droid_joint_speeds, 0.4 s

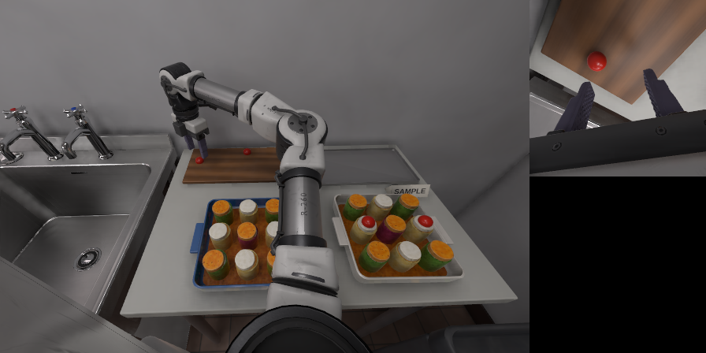R joints -9 103 -89 71 -78 95 -81, 669 439 87, -1 -1 -100, -31 -95 1, 61. Torso joints 595. Base. Head 22 45. Camera 245 30 509, 66 26 -71, 37 -93 0

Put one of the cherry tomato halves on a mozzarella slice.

[-0.19, -0.10, -0.09, -0.34, -0.08, -0.05, -0.17, 0.45, 0.000, 0.000, 0.000, 0.000, 0.00, 0.00]
